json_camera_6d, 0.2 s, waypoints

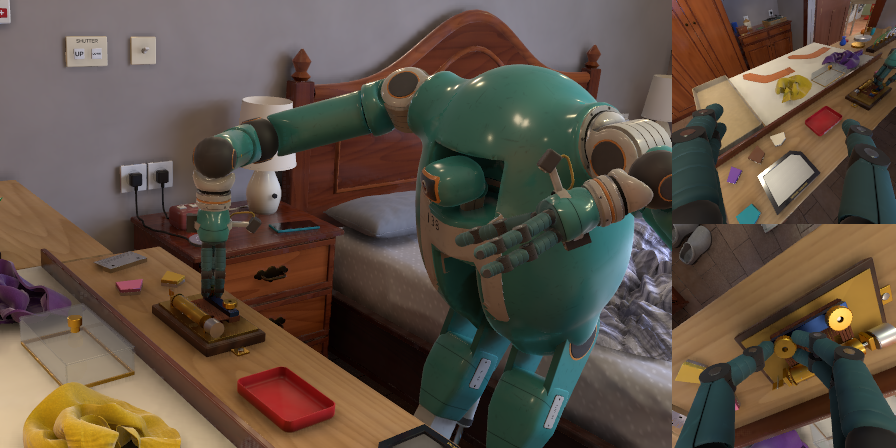R -222 110 1449, -7 95 30, 19 31 -93, 18, tips 0 -19 145, 12 16 147, -12 17 147. L 173 30 990, -93 36 3, -2 -15 99, 126, tips 0 75 145, 12 -74 147, -12 -74 147. Base. Camera 630, 7 -95 -31
{"right": {"position": [-0.222, 0.110, 1.449], "rotation": [0.980, 0.007, 0.199, 0.187, 0.306, -0.934], "gripper": 0.018, "thumb": [0.000, -0.019, 0.145], "index": [0.012, 0.016, 0.147], "middle": [-0.012, 0.017, 0.147]}, "left": {"position": [0.173, 0.030, 0.990], "rotation": [-0.357, -0.923, -0.143, -0.020, -0.145, 0.989], "gripper": 0.126, "thumb": [0.000, 0.075, 0.145], "index": [0.012, -0.074, 0.147], "middle": [-0.012, -0.074, 0.147]}, "base": [0.000, 0.000, 0.000]}

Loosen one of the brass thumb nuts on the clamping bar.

{"right": {"position": [-0.223, 0.110, 1.449], "rotation": [0.968, -0.009, 0.249, 0.240, 0.306, -0.921], "gripper": 0.003, "thumb": [0.000, -0.013, 0.143], "index": [0.012, 0.011, 0.145], "middle": [-0.012, 0.012, 0.145]}, "left": {"position": [0.173, 0.030, 0.990], "rotation": [-0.357, -0.923, -0.143, -0.020, -0.145, 0.989], "gripper": 0.126, "thumb": [0.000, 0.075, 0.145], "index": [0.012, -0.074, 0.147], "middle": [-0.012, -0.074, 0.147]}, "base": [0.000, 0.000, 0.000]}
